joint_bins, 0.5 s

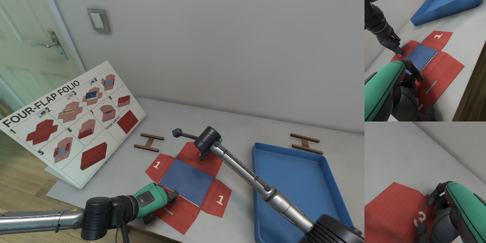R joints 35 14 -49 89 -1 -82 64, 531 -55 759, -3 1 -100, 96 -28 -3, 22, tips 17 22 106, 17 72 107, 6 44 74, -10 40 66, -21 39 59. L joints 50 68 -97 133 2 -31 55, 299 81 764, 10 -14 -99, -65 74 -17, 33, tips 15 -14 109, 15 -80 110, 6 -43 74, -10 -40 66, -21 -39 59. Torso joints 260. Base. Head 4 38. Camera 132 6 1317, 72 6 -70, 7 -100 -1

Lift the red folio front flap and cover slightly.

137 123 139 123 151 111 113 58 128 128 128 128 128 128 128 128 128 128 128 128 128 128 128 127 129 128 129 126 128 129 89 128 128 128 128 128 128 128 128 128 128 128 128 128 128 128 128 128 128 128 128 128
